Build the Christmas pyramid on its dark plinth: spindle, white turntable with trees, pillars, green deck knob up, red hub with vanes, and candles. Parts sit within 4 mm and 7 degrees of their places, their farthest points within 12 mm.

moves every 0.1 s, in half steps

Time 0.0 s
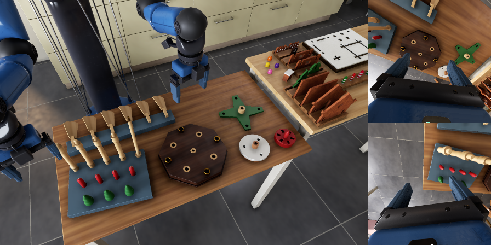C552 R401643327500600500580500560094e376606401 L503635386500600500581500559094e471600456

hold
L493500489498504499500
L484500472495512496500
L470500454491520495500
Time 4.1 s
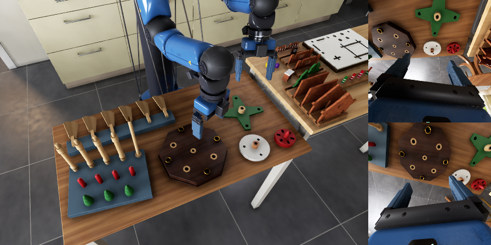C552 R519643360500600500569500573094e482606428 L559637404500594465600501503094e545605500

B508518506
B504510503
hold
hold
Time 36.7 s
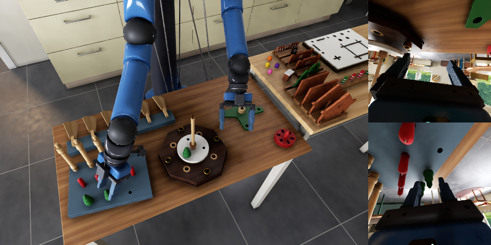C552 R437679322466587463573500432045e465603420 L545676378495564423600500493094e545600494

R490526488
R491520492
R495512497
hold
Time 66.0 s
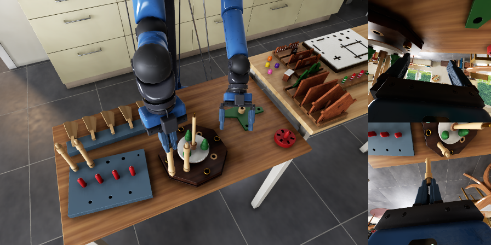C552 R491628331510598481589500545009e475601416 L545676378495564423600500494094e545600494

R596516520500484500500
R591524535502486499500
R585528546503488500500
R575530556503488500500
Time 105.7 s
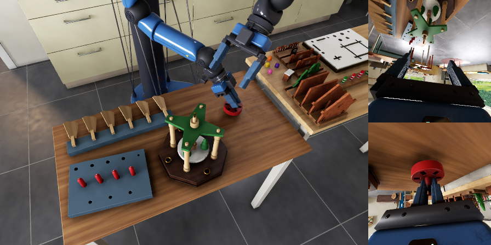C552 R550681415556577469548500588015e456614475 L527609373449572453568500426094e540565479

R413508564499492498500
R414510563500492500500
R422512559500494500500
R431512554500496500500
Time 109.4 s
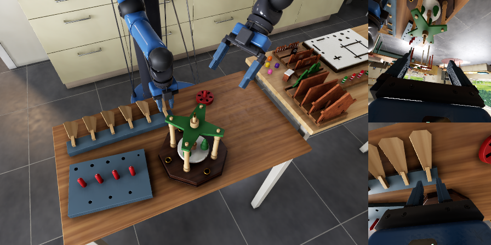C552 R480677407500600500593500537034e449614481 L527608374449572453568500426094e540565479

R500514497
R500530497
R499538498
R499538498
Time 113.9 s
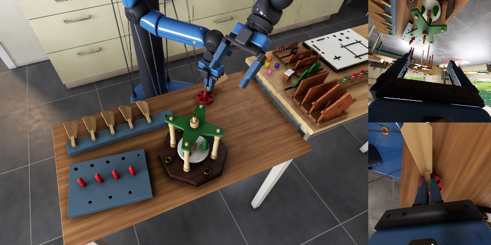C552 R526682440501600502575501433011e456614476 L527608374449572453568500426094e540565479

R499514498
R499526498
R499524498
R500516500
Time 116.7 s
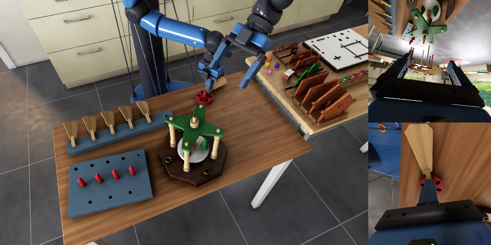C552 R526684440500600500574500433000e456614476 L527608374449572453568500426094e540565479

R498512501
R497522500
R499526498
R498524501
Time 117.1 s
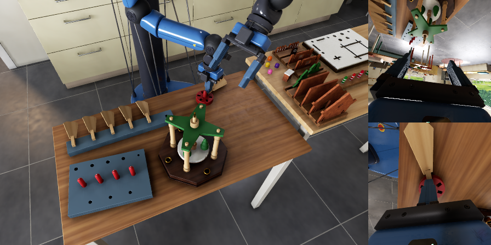C552 R526687440500600500575500433000e456614476 L527608374449572453568500426094e540565479

R498522501
hold
hold
hold
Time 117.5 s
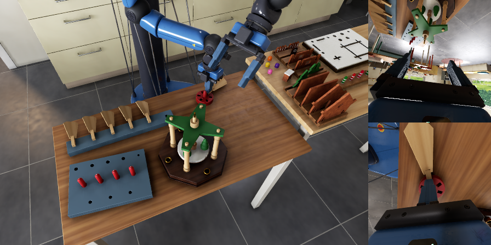C552 R526687440500600500574500433000e456614476 L527608374449572453568500426094e540565479

R498512501
R500502500
R500494500
R500484500500500500533
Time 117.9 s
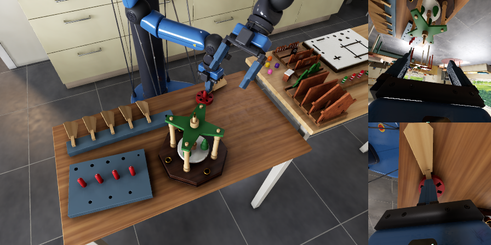C552 R526686440500600500575500433000e456614476 L527609373449572453568500426094e540565479

R496468498500498500500
R488458495500492500500
R473458487500484500500
R456462477500474500500
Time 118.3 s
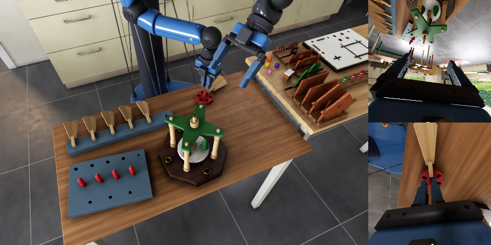C552 R522677437500600500580500440021e453614477 L527608374449572453568500426094e540565479

R439466465500464500500
R425468456500458500500
R419474451500456500500
R415484449500456503500
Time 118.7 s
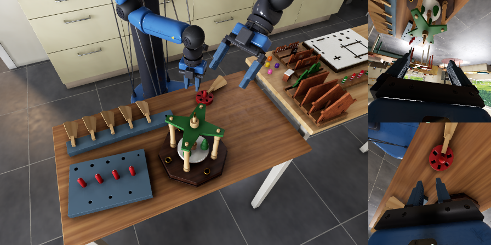C552 R505671427500600500595500469033e447614482 L527608374449572453568500426094e540565479

R415494447500456503500
R415504447498458501500
R416512445498462501500
R416514442498462501500
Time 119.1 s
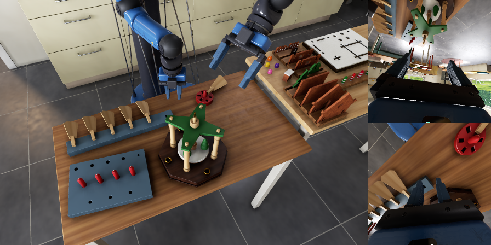C552 R486672416500600500600500499033e446614485 L527608374449572453568500426094e540565479

R416516442500462500500
R418516444500462500500
R425514449498464501500
R435512458498470501500
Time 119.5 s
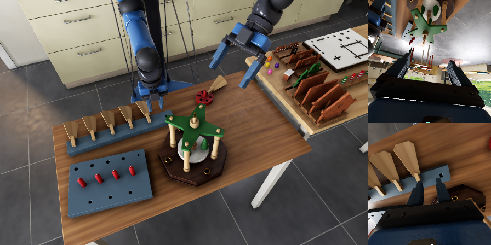C552 R469675404501600501596499527033e449614482 L527608374449572453568500426094e540565479

R451508468500476503500
R468506478500484503500
R485504489498492501500
hold
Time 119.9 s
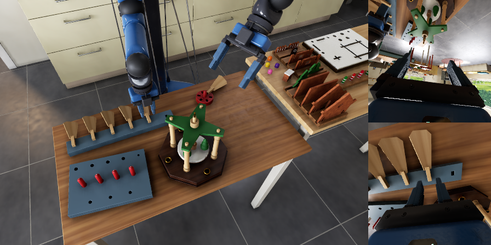C552 R463676400500600500593500537033e450615479 L527608374449572453568500426094e540565479

hold
hold
R499514498
R499530498
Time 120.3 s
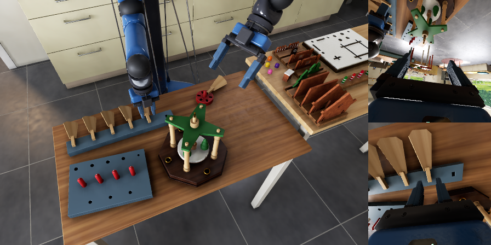C552 R463679400500600500593500537033e450615479 L527608374449572453568500426094e540565479

R499538498
R499538498
R499532498
R498524501500500500467
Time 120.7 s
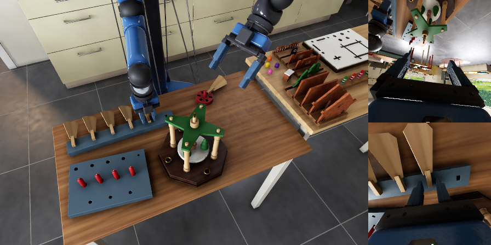C552 R463687400500600500593500536033e450615478 L527608374449572453568500426094e540565479

R500514503
R500504500
hold
hold
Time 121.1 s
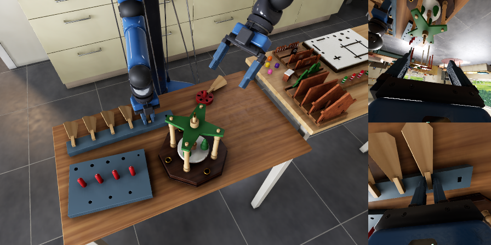C552 R463688400500600500593500536015e450614477 L527608374449572453568500426094e540565479

hold
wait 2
R500498500
R500490500
R500482500
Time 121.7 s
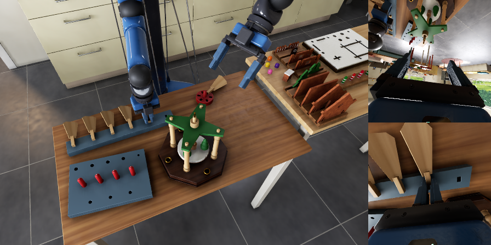C552 R463687400500600500593500536011e450615478 L527608374449572453568500426094e540565479

R500472500
R501462502
R504452502500504500500
R510448505500512500500
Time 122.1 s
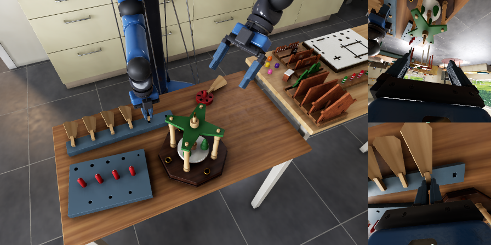C552 R463679400500600500594500535011e450615479 L527608374449572453568500426094e540565479

R521454509500526500500
R534464513500540500500
R550470518500552500500
R559476523500558500500
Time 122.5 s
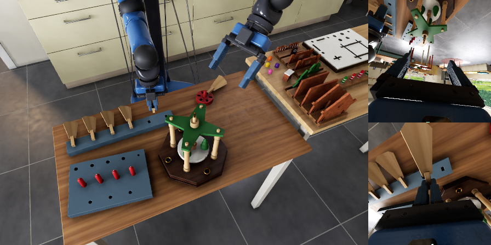C552 R471670403499600500600501507011e450615480 L527608374449572453568500426094e540565479

R566484525502562499500
R567490526502564499500
R569494528502564499500
R572498528502562499500
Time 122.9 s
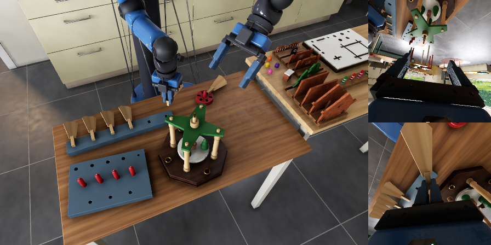C552 R486668409499600501592501460011e450615479 L527608374449572453568500426094e540565479

R573502530502562499500
R574504531502564499500
R574508531502564499500
R574510531500564497500
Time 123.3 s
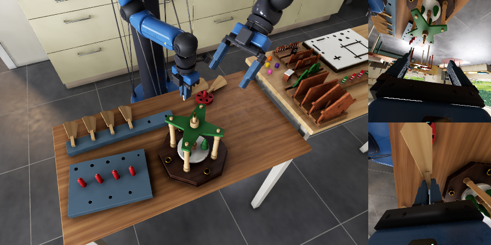C552 R502669415500600502563501422011e452614477 L527608374449572453568500426094e540565479

R573512533500564497500
R570516535502564499500
R567524538500564497500
R562530542500562497500
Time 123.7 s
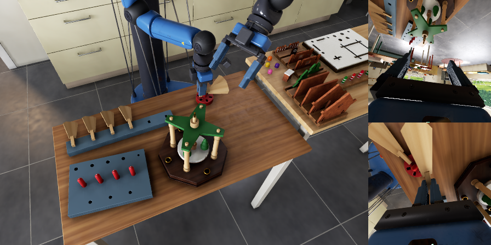C552 R518673423502600501520501402011e456614474 L527608374449572453568500426094e540565479

R554534541500556497500
R541536539500546500500
R527532532500532500500
R515524521502520499500
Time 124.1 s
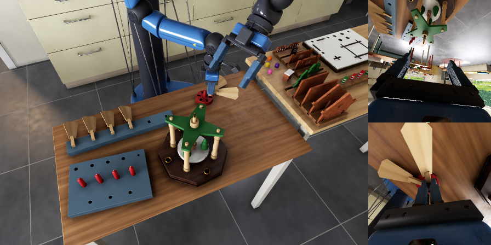C552 R527680432502600500485501401011e459614473 L527608374449572453568500426094e540565479

R505512512502510499500
hold
hold
hold
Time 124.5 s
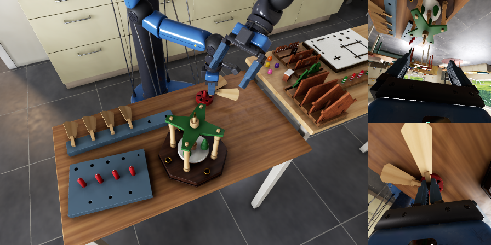C552 R528682433503600501481501402011e459614474 L527608374449572453568500426094e540565479

R500512500
R500524500
R502522499
R500516500
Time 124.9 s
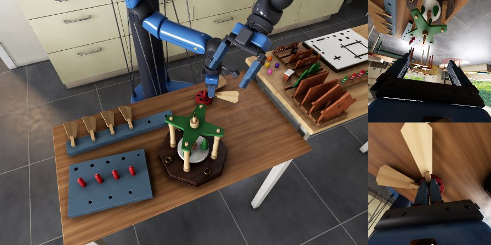C552 R528686433503600501481502402011e459614473 L527608374449572453568500426094e540565479

R498510501
hold
hold
hold
R500502500500500500510
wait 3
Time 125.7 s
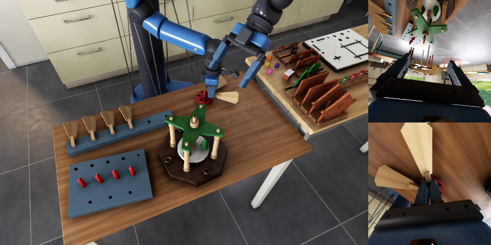C552 R528687433503600501481501402015e459614473 L527608374449572453568500426094e540565479

hold
hold
R498500501
R498492501
R500484500498500501500
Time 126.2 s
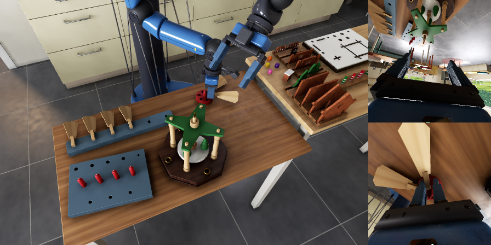C552 R528686433503600501481502402021e459614473 L527608374449572453568500426094e540565479

R502482499498500504500
R502486499498500504500
R500492500500500503500
hold
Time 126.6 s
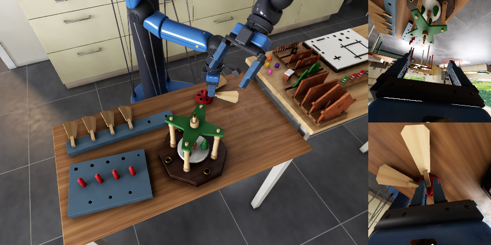C552 R528683433500600500481500402021e460614473 L527608374449572453568500426094e540565479

hold
R500500500500500500479
hold
hold
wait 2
